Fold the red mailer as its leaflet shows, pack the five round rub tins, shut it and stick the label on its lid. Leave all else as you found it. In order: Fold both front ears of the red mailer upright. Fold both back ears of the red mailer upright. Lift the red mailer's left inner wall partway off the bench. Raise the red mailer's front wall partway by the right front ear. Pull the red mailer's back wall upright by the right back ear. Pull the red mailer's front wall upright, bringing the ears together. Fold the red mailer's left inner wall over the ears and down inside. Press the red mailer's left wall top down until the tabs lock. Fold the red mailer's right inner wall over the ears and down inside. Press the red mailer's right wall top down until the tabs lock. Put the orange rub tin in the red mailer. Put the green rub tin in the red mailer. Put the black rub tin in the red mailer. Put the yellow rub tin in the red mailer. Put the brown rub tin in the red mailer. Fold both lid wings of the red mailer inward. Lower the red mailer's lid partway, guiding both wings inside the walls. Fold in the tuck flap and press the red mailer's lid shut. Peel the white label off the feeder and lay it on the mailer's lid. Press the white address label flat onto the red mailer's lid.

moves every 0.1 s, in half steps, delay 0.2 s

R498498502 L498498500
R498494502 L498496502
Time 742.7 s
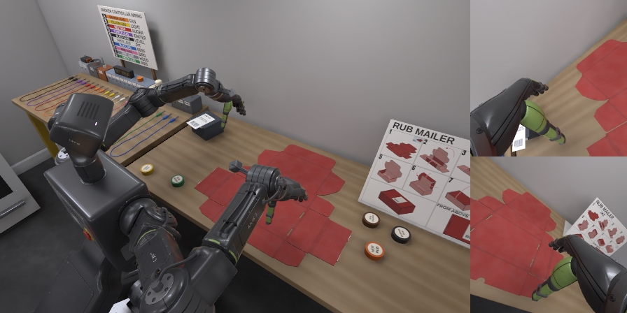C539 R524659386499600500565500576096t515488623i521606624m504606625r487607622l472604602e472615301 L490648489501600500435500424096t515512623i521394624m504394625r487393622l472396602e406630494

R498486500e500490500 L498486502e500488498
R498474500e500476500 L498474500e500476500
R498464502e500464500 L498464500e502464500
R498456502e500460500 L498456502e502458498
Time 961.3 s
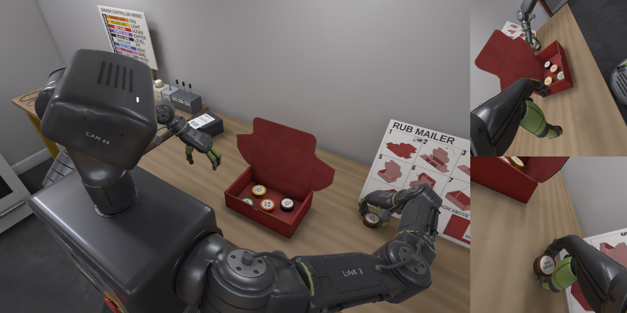C539 R601694402504600503457500591046t516515624i524576625m506575625r490540563l478540557e569630321 L463662441502599510404500527075t515498624i524408625m507408626r490460566l478461559e371635426

R498468500t501518497r500501497l500500498
R498460500
R498470500r500501497l500500498
R498488498
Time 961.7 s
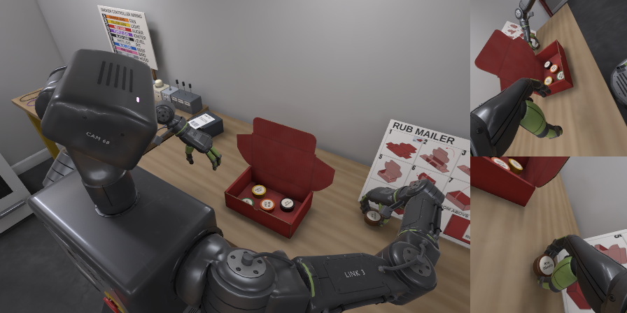C539 R601689402505600503458500591045t515514624i524575625m506574625r490541559l479541554e570629320 L463662441502599510404500527075t515498624i524408625m507408626r490460566l478461559e371635426

hold
Rr500501499l500501499
R496490497
R489454494500498500500
R476420489500496500500r500501499l500500499
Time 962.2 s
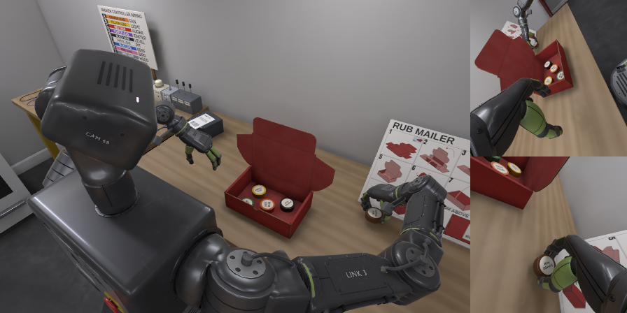C539 R601687402504600503458500591045t515514624i524575625m506574625r490541557l478541552e570628319 L463662441502599510404500527075t515498624i524408625m507408626r490460566l478461559e371635426

R452414483500490500500
R427430474500486500500e516472446
R409452467500484500500e512478437
R399472463500482502500
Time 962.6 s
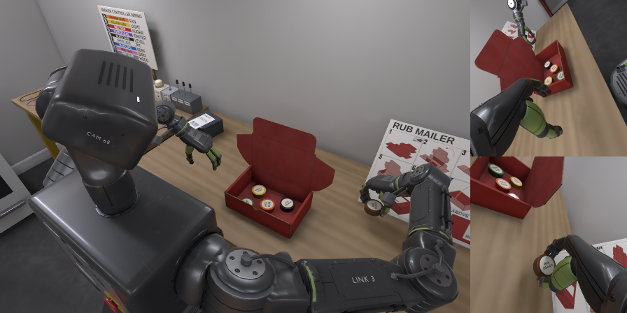C539 R597676400505600503455500590045t515514624i524575625m506574625r490542556l478542551e573623312 L464662441502599510404500527075t515498624i524408625m507408626r490460566l478461559e371635426

R393488464500480502500
R392496470500480502500
R388498479500478502500
R386498489500478502500
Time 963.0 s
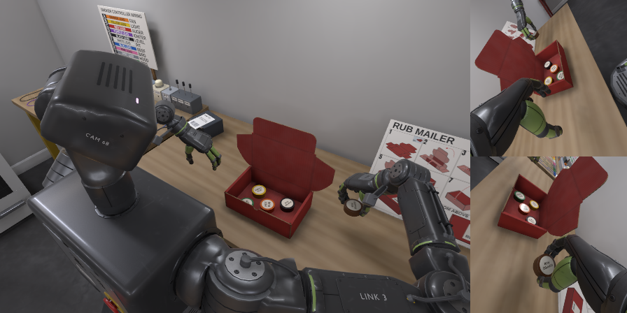C539 R578667393505600503444500583045t516515624i524575625m506574625r490543556l478542551e575620299 L463662441502599510404500527075t515498624i524408625m507408626r490460566l478461559e371636426

R386498503500478502500
R388498520500478500500e498508542
R393498537500478500500e495508568
R401500551500480502500e491512582
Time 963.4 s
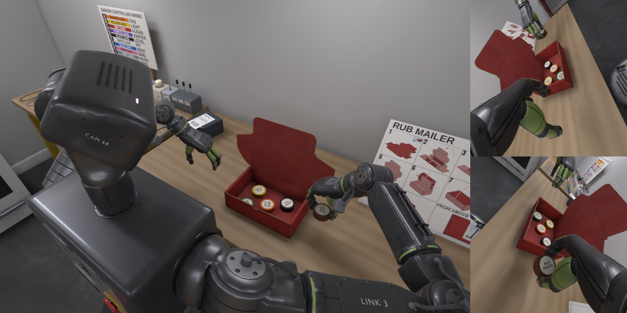C539 R551667390504600504431500572045t516515624i524575625m506574625r490543556l478542551e574621298 L463662441502599510404500527075t515498624i524408625m507408626r490460566l478461559e371636426

R409514552500482502500
R422528547500484500500
R452554528500490500500
R480576510502496500500
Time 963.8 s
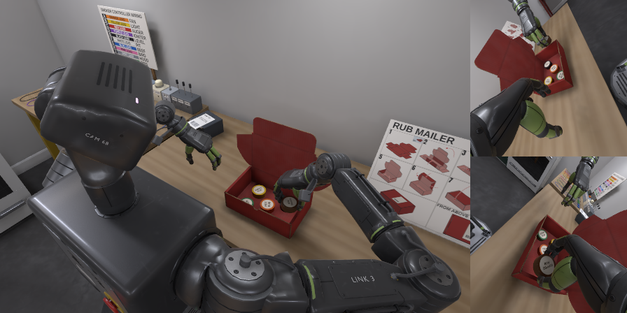C539 R530669400503600504421500561045t516515624i524575625m506574625r490543556l478542551e572624314 L463662441502599510404500527075t515498624i524408625m507408626r490460566l478461559e371636426

R496588499
R501582496
R501566496
R500542498
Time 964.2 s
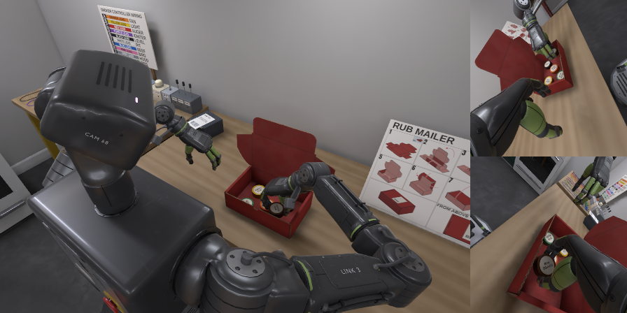C539 R523684404503600504418500557045t516515624i524575625m506574625r490543556l478542551e568632320 L463662441502599510404500527075t515498624i524408625m507408626r490460566l478461559e371636426

R500518498
hold
R500502498
R500502498
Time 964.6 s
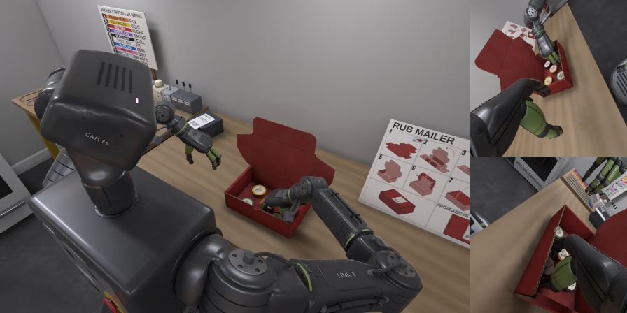C539 R523694404503600505418500557045t516514624i524575625m506574625r490543556l478542551e566637319 L463662441502599510404500527075t515498624i524408625m507408626r490460566l478461559e371636426

Rt501514498i499493499m500493498 L502500502500498498500
Rt500505500i500498500m500498500 L509504516501482486500
Rt500499500i500501500m500501500 L518510532501464474500
R498498498t500497500i500503500m500503500 L521512541500456469500
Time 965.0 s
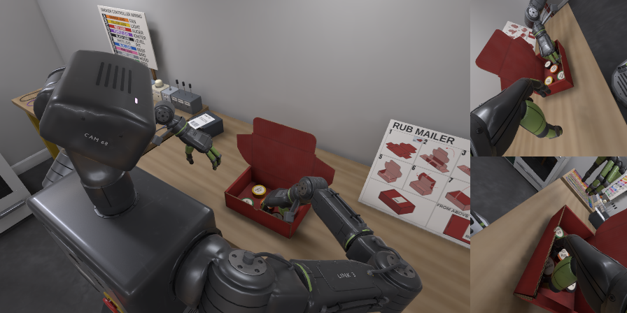C539 R523694404503600505418499557046t516514624i524575625m506574625r490543556l478542551e566637319 L464662442504599510403501525075t515498624i524408625m507408626r490460566l478461559e371636426

R500490498t500495500i500505500m500505500e504490503 L523512541500456467500
R500454498t500486500i500516500m500518500r500500503l501499504e509476504 L523512541502456468500
R501418496t500490500i500514500m500515500r500499504l500499503e516462501 L523512539502454468500
R503400494t500495500r500498507l501498506 L524512537502454468500
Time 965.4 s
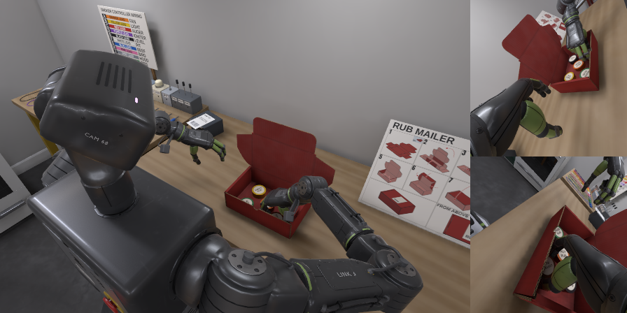C539 R523694404503600504418500557052t515511624i524578626m506578625r490543556l478542551e567636319 L468665450520597513402521498075t515498624i524408625m507408626r490460566l478461559e366639421

R510398492502506502500i500502500m500501500r500499504l500499503 L526512537502456466500
R532416480507520507500r499501503l500500503 L527512540502456466500
R556438464512534510500r500500502l500500502 L526512535502458470500
R570460454517542515500r500500502l501499502 L517508519501472482500
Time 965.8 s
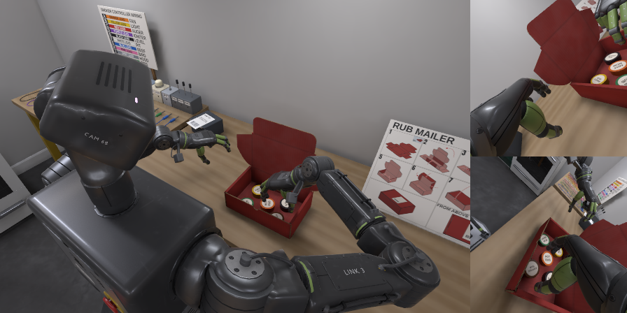C539 R524672403502600506420498560076t515501625i524592626m506592626r490541563l478539557e570628318 L475668461539589524419546464075t515498624i524408625m507408626r490460566l478461559e366649414

R574476451519544516500l501500501 L505502505501488494500
R574486451517544515500r500499501l501500501
R574486455517544515500r500499501l500500501
R570488460518546513500r500499501
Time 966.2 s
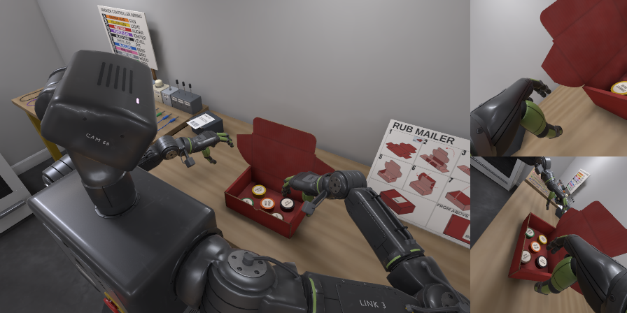C539 R539664394495598519443482580076t515501625i524592626m506592626r490541565l479539559e574624297 L478670465544584531431554451075t515498624i524408625m507408626r490460566l478461559e373662405

R569492466518546512500
R564498481519546510500
R560506497519544508500
R548514513519540506500
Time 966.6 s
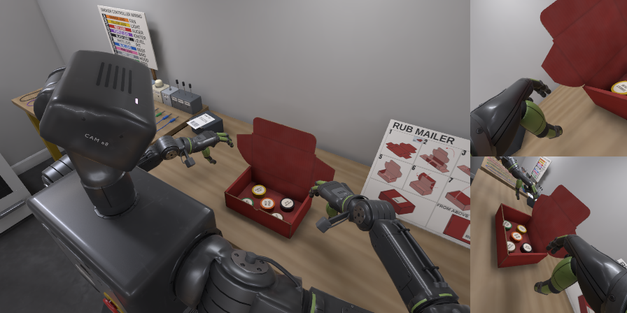C539 R553663388494595532471468590076t515501625i524592626m506592626r490540566l478539560e571619276 L478670465544584531431554451075t515498624i524408625m507408626r490460566l478461559e374662405

R540518526518536501500
R536522537518536499500e481584515
R542526546518542499500
R540526538516540499500
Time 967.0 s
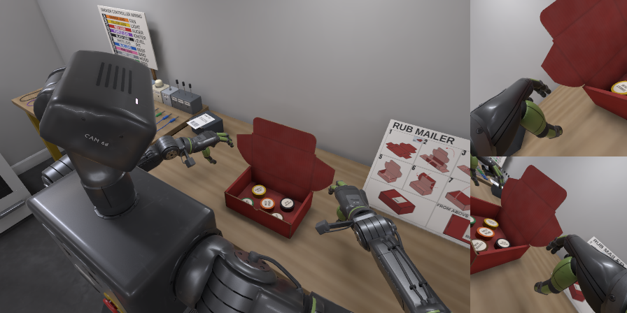C539 R566666391503588547503453588076t515501625i524592626m506592626r490540566l478539560e569621272 L478670465544584532431554451075t515498624i524408625m507408626r490460566l478461559e374662405

R523512520
R507502505502508498500
hold
hold
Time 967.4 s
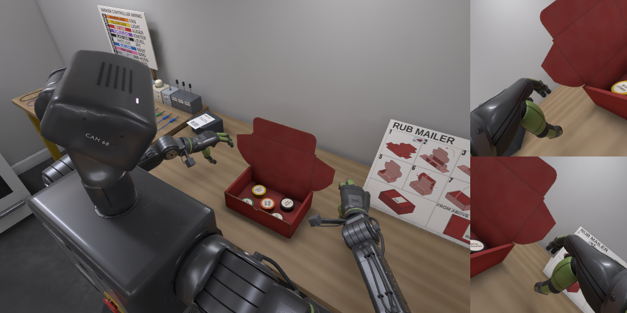C539 R573670398513584553521446581076t515501625i524592626m506592626r490540566l478539560e563640276 L478670465544584531431554451075t515498624i524408625m507408626r490460566l478461559e374662405

hold
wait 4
Lt500503501i499496501m499498500r500501504l501501501
R498500500 Lt500508500i498493501m499494500r500501521l502504511
Lt501511499i498489499m498489500r498477548l500493536
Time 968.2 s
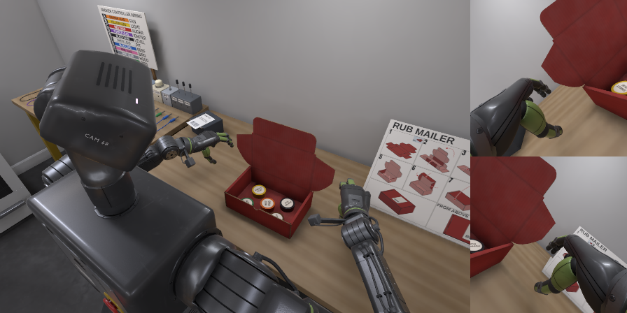C539 R573670398514584553521446581076t515501625i524592626m506592626r490540566l479539560e563641277 L478670465544584532431554451076t515498624i524408625m507408626r490460566l478461559e374662405

Lt501510498i498494499m498488500r496446549l495461546
Li499494499r498436528l491434528
Lr500463506l494450507
Lr501485498l498475494
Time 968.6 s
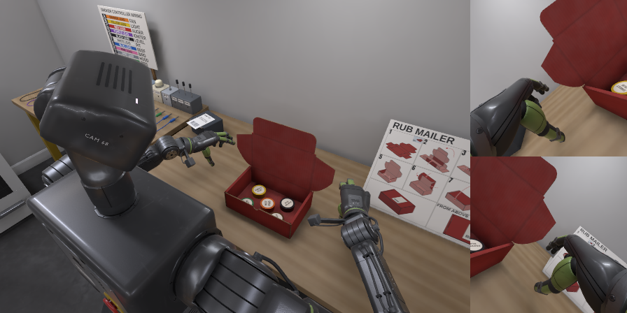C539 R573670398514584553521446581076t515501625i524592626m506592626r490540566l479539560e563641277 L478670465544584531431554451096t515510623i521397625m504395626r487423622l476438607e374662405

Lr500493499l500491495
hold
Rt500498500i499503500m500502500r500500503
Rt500493500i498507500m499506500r499499520l502496509
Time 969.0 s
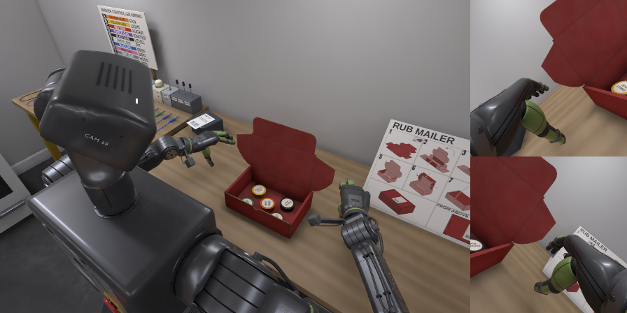C539 R573670398514584553521446581076t515501625i524592626m506592626r490540566l479539560e563641277 L478670465544584532431554451096t515512623i521396625m504394626r488396622l473401605e374662405

Rt500489499i497508500m498511500r497520547l500505534
Rt500490498i498509498m498512499r495554550l496535547
Ri499506498r499558532l490564531
Rt500497499r500539507
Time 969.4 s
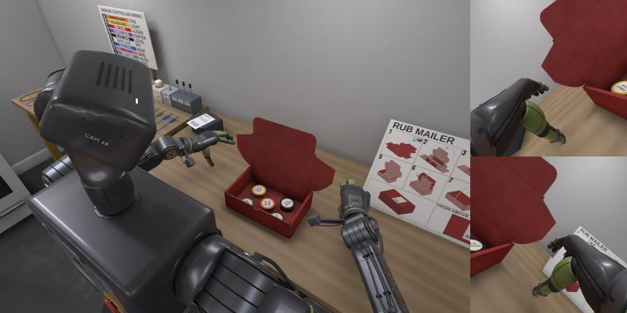C539 R573670398514584553521446581094t515492624i522601626m505600626r489549605l480538586e563641277 L478670465544584532431554451096t515512623i521396625m504394626r487393622l473399604e374662405

Rr501520498l499526495
Rr500511498l501511495
Rr500506499
hold
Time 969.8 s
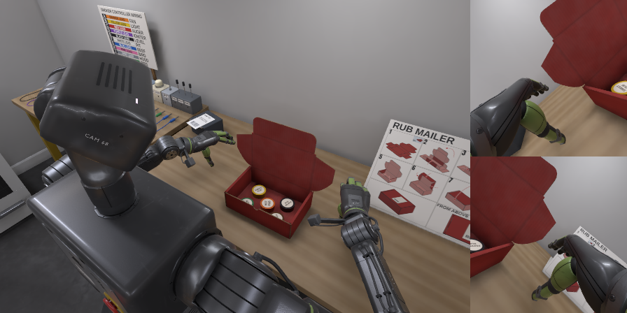C539 R573670398514584553521446581096t515488623i521602626m504606625r487603622l472599605e563641277 L478670465544584532431554451096t515512623i521396625m504394626r487393622l473399604e374662405

hold
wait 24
R482496507 L519496485500500498500
R468496517 L538494472
R470496517 L535496474
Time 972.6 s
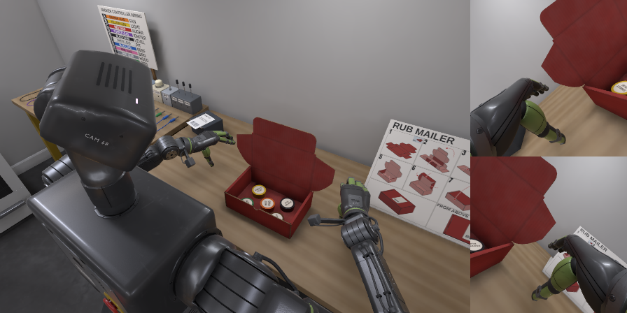C539 R573670398514584553521446581096t515488623i521602626m504606625r487607622l472604603e563641277 L478670465544584532431554451096t515512623i521396625m504394626r487393622l472398603e374662405

R478496510 L520498481
R483498503 L509498483
R480498498i501505498 L506498481
R477498494i503507498 L502498478i503497499
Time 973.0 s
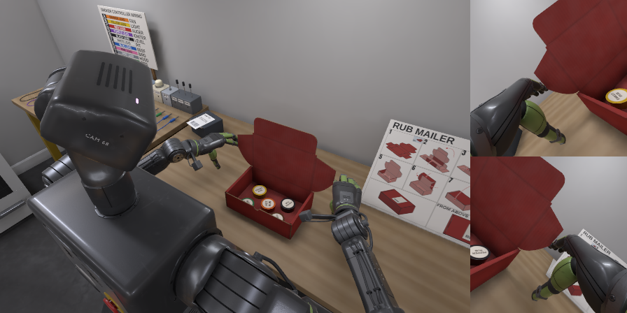C539 R568670401514584552522446581096t515488623i520601626m504606625r487607622l472604603e561645280 L484669461544584532432555451096t515512623i520396625m504394626r487393622l472398603e380666403

R475498491 L499498473i504496499
R470498488i506508497 L498500469
R464496487i508508497 L497500463i506494498
R458496484i509508497 L498498457i508494498
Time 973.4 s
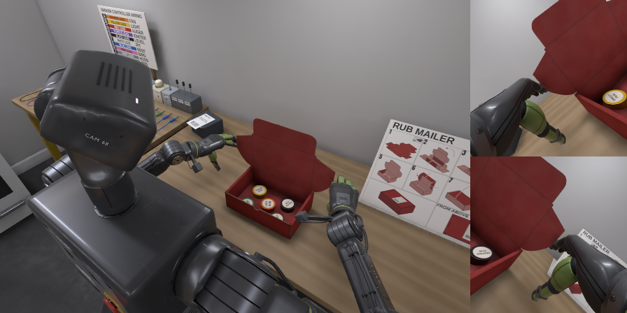C539 R565670400514584552523446581096t515488623i516602625m504606625r487607622l472604603e560647279 L484669458544584532433555450096t515512623i516398625m504394626r487393622l472397603e380668401

R456498484i509508497 L498500455
R458500486i507507497 L502502456i508495498
R455498490 L504500454i507495498
R450498497i502506497 L513500454
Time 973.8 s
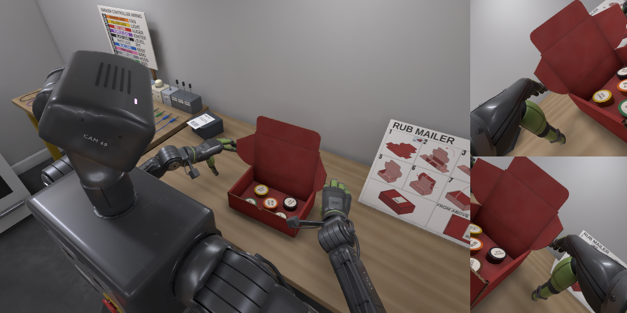C539 R560670397514584553523445581096t515488623i521605624m504606625r487607622l472604603e558648276 L483669452545583532433555450096t515512623i519396624m504393626r487393622l472397603e379670396

R449498503 L521500453i503495498
R451498513 L528498458i502495498
R456498518i500505497 L531498467i502495498
R471498513 L520496479i501495498
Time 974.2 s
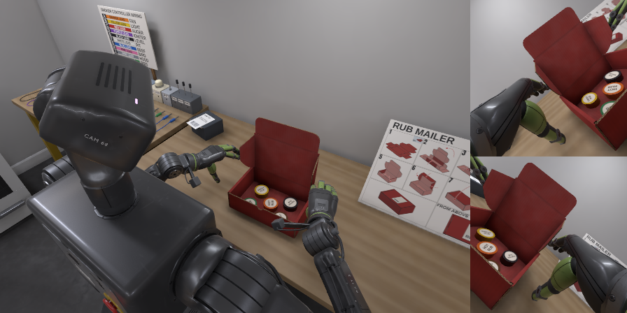C539 R549670396514584553522446581096t515488623i524606624m504606625r487607622l472604602e554653276 L485669441545584532432555451096t515512623i525395625m504393626r487393622l472397603e381673390

R489498504i500505498
Li500496498
Ri501503498 Li499497498
Li499497499
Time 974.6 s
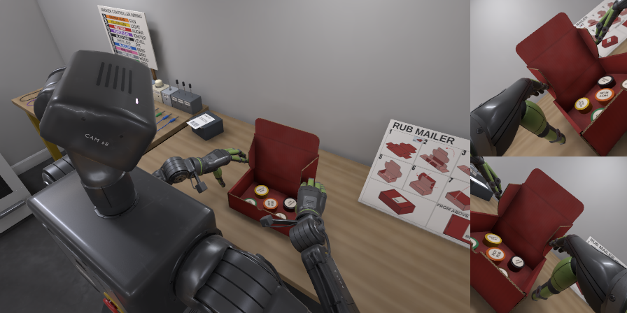C539 R543670398514584553522446581096t515488623i522607624m504606625r487607622l472604602e552657280 L490669437544584532432555451096t515512623i524393624m504393626r487393622l472397603e386676388

R504498499t500508501i500496501m500494500r500495500l500497502 L497500504t500492502i499503501m500505500r500505500l500504502
R539500489500498500500t500518502i500488502m500487501r500488500l500491505 L476500532t500483502i499512501m500512500r500512500l500510505
R579500480500494500500i500487501m500487500r500488500 L453496565496502501500r500511500l500510505
R582490487497488507500t500506500i500490499m500489500r500489500l500491504 L466486565486510501500i500512500m500511500r500511500l500505502
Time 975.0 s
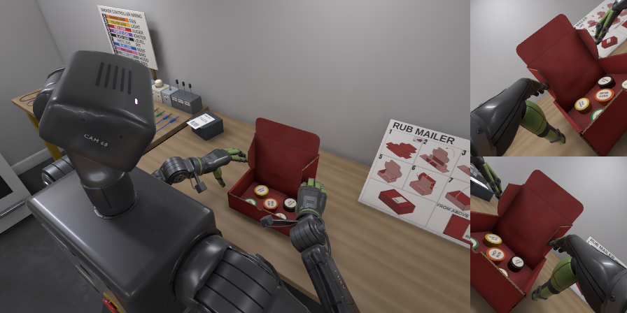C539 R544670398514584553521445581096t515490623i521605624m504605625r487605622l472603603e552657280 L489669437545584532432555451096t515510623i522393624m504395626r487395622l472398604e386676388

R562478503492482519500t500503500i500498499m500495500r500495500l500498501 L491474549476518500500i500505500m500504499r500504500l500503501
R546472513490478522500t499500500m500499500r500496500l500496501 L507470538472522499500i500505500m500505499r500504500
R534470516490478522500t500506500i500497500m500499500 L511470528474522499500t500499500i500502500m500500499r500503500
R519470520492480523500t500501500i500498500 L512472521476520500500t500501499m500501500r500501500
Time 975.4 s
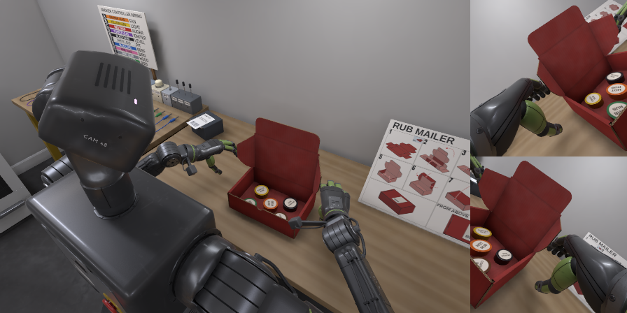C539 R557669396507585552518448583072t515504624i521591625m504590625r487591622l472593608e563641275 L484667447546586523429551451072t515495625i521409625m504408626r487408622l472408608e378666403

R509472520492482523500t500505500i500496500m500498500 L514474515476518500500t500498500i500502500m500501501r500501500
R510470522489480524500t500498500i500498500l501498501 L517474515474520499500t499500500i500501500m500501501
R509468530489474528500 L521470520472524499500m500502500
R508464536488470532500l501499501 L526468525467528500500
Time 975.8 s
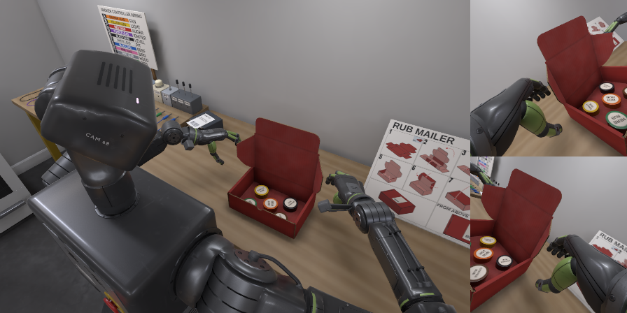C539 R563664400485588545513457589067t515507625i521590625m504589625r487589622l472590608e571627281 L487662452548588499422542454070t516495624i521411625m504410625r487411622l472409609e379656416

R507460540487468536500l500502500 L529464528464530499500
R504458542487466538500 L532460522462530499500
R492460543486470540500 L539462507462526495500
R476464540489478539500 L545468490465518493500
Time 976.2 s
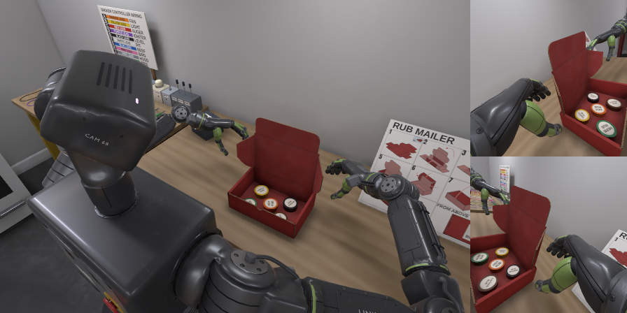C539 R564657406459586531503467594067t515506625i521588625m504588625r487589622l473589609e572629297 L492656456545585471414532461068t515495625i521412625m504412625r487411622l472409609e392650426

R459478533495490529500 L546482474472508495500
R446490527498498520500 L543490463483502495500
R445496522501496514500 L540494461489504492500
R453498522502492511500 L536496468493506493500t501498500
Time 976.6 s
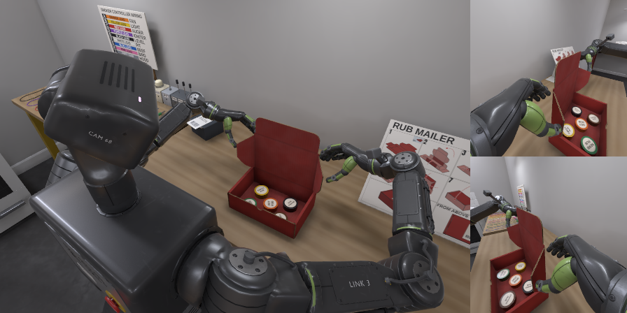C539 R559648416430570514493474596067t515506625i521588625m504588625r487589622l473591609e570630316 L502648455540570440409526469068t515495625i521412625m504412625r487411622l472409609e407647430

R473498515503494505500 L524498482497504495500
R489498506502498500500 Lt502497500
Rt500503500 L498498498500500500500t501496500
hold
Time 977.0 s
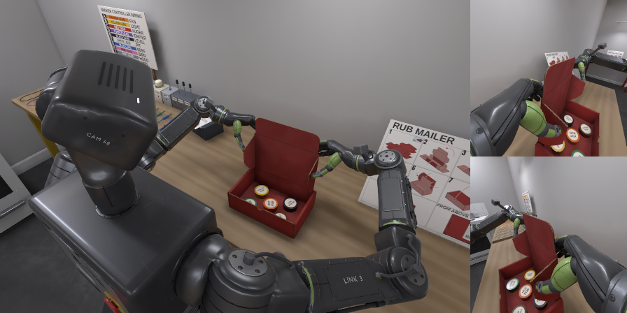C539 R550648420424564511491473596070t515504624i521588625m504588625r487589622l473591609e568633320 L509647448541565435409528470070t514497624i521412625m504412625r487411622l472409609e412649429

Ri500499501 Lt501496500
R496500497500498498500 L497500495502502498500
R486506487503492494500t500503500 L493506482506508499500
R476512477506486489500 L487512471512514500500
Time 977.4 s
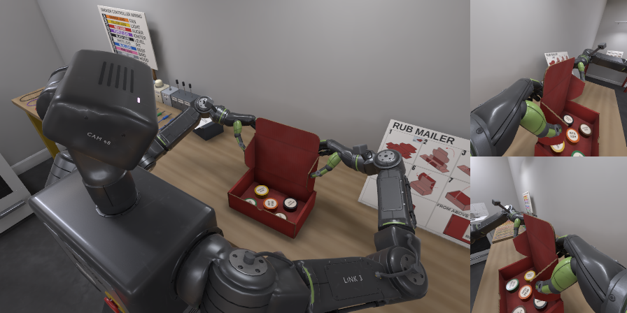C539 R550648420424564511491472596069t515504624i521589625m504588625r487589622l473591609e568633320 L510647448540564435409528470069t515495624i521412625m504412625r487411622l472409609e412649428

R473516473507484485500 L486516465516516499500t500497500
R473518473507486483500 L484518465519514497500
R475520473512488482500 L484520466521510498500
R475522473514492480500t500503500 L483522468523508494500
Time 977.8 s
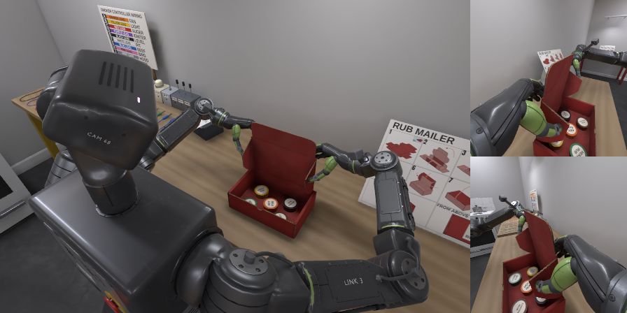C539 R546650416428569508481470593068t515505624i521589626m504588625r487589622l473591609e568634319 L508650443535569437407530481068t516495624i521412625m504412625r487411622l472409609e411650428

R477524471518494481500i501497499 L484524466524508492500
R477524471520494481500 L484522466525506488500t499498500
R478526474522494480500e499512461 L483524470527506485500
R480528474526494480500e497514461 L483528472528506483500
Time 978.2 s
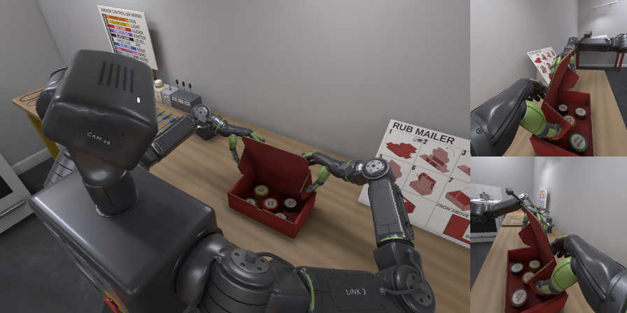C539 R542656411438578511471464588068t515506624i521589625m504588625r487589622l473591609e568637311 L504655437534578448407536493068t516494624i521412625m504412625r487411622l472409609e406654425

R480532476526494482500 L485530473526506482500
R482534478525492484500i499497501 L486532475526506482500t499498501
R484534479525490484500 L488534477526508482500
R487532483523490486500 L489532482521510486500i500501501
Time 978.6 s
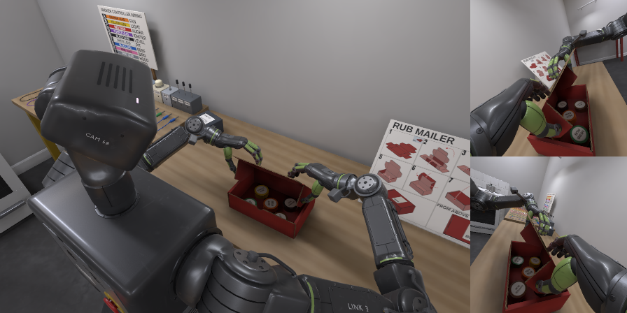C539 R539661406448582522463454581068t515506624i522589625m504588625r487589622l473591609e567640302 L501660432541582461411546503068t515494624i521411625m504412625r487411622l472409609e398660419

R492520490514494490500 L494518489512506492500
L497504495505502497500t501497500i500503500m500501500r500506500l500506501
R498500500t501502500 Lt501493500i500505500m500502500
Rt501502501
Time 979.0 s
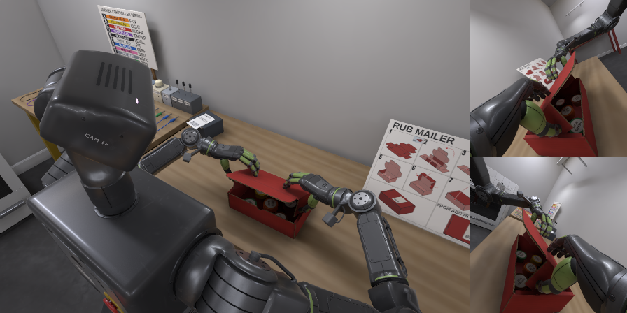C539 R536668403455582534452445569067t515506624i521588625m504588625r487589622l473591609e565645297 L499668429549583472418554517069t514495625i521412626m504412625r487411622l472409609e394664414

R502496498t501495501i500505501m500507500r500506500l500505498 L495496503t501496500i500503500r500501500
R524480490498506502500t501485500i500518499m500517500r500514500l500511495 L480480521496494499500t500501500i500501500m500499500r500498500l500499500
R548462482497510506500t501483498i500519498m500516500l500511495 L464462540494490501500t500504500i500498500m500497500r500496500
R559452480497514507500t500488497i500510498m500510500r500508500l499508496 L458454549492488501500t499506500i500495500m500495500r500494500l501498500
